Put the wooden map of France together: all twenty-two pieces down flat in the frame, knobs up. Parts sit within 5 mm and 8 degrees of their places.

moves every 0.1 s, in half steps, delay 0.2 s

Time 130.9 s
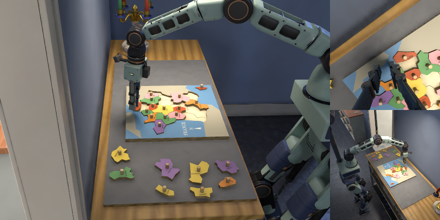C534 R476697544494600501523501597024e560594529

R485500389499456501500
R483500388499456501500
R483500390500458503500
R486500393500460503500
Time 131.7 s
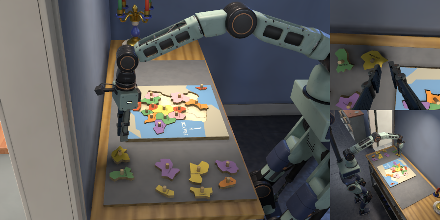C534 R469697497492600497461500592024e558600510

R498516486
R499512496
hold
hold
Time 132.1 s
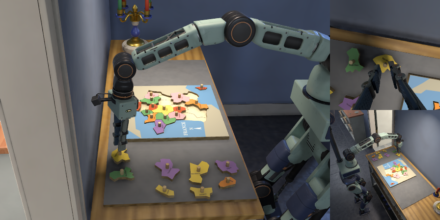C534 R468700490492600495451500587024e557605506

hold
R501512501
R501526501
R501530501
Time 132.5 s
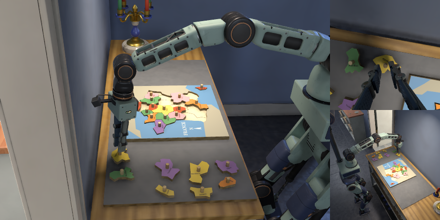C534 R468701490491600495451500587024e557605506

R499520501500500500476
R500512500
hold
hold
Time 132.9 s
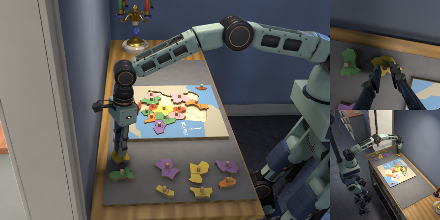C534 R468706490492600495452500587020e556608506

hold
hold
R500496500
R500476500
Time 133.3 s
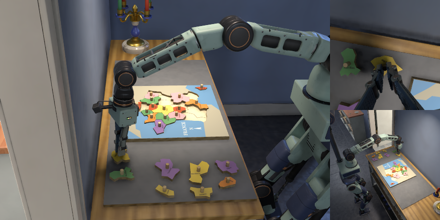C534 R468706490492600495452500587010e556608506

R500454503
R505448509500506500500
R513454520500516500500
R527466541500534500500
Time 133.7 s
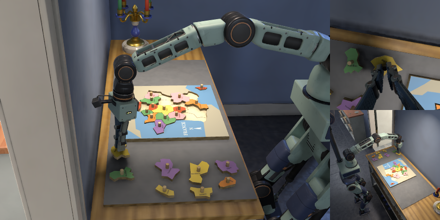C534 R468700490491599495452500588010e557605507

R543476561500550500500
R556486581499566499500
R564494593499576499500
R567498599501580499500
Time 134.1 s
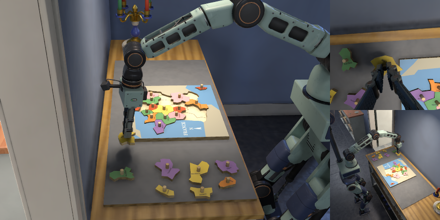C534 R476693500489599498480500598010e562591509

R568500598501580499500
R568500598500582497500
R570500599500582497500
R570500599501582499500
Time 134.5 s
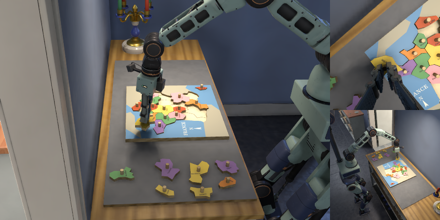C534 R491693522490599504540501592010e570576513

R568498598501582499500
R570498599501582499500
R567500596501580499500
R568500598501582499500
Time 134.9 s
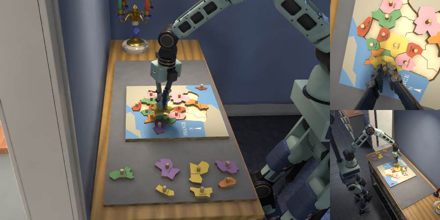C534 R506693543495600508586500550010e575570515

R570500599501582499500
R570500599500582500500
R567500596500580500500
R560500586499572499500
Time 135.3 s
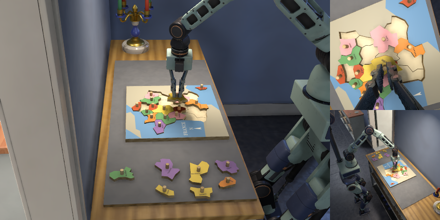C534 R521693565501600510600500490010e576568518

R550502571501558499500
R539510554501544499500
R525522536500530500500
R513530520501516499500
